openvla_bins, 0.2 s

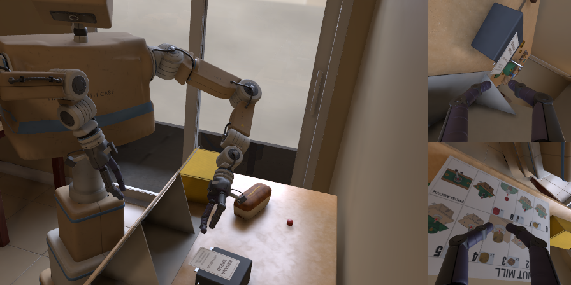R -245 125 998, 33 84 44, -9 -43 90, 22, tips 0 -19 146, 0 19 147. L -15 229 1043, -26 75 -60, 47 -45 -76, 30, tips 0 24 146, 0 -23 147. Base. Camera 1628, 8 -90 -42

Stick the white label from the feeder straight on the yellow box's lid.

128 128 128 128 128 128 45 128 128 128 128 128 128 126 137 128 128 128 128 60 128 128 128 128 128 128 128 128 128
